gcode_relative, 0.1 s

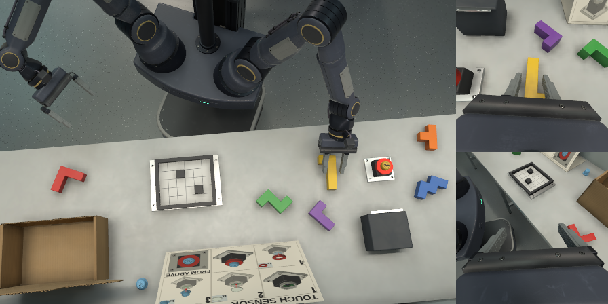R 391 -250 168, 20 71 -67, 98 -18 10, 110. L 288 545 41, 68 22 -69, 31 -95 0, 43. Base. Camera 639 308 1309, -23 -8 -97, -33 95 0

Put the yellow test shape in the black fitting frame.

T2 G91 G1 X1.1 Y0.3 Z-2.6
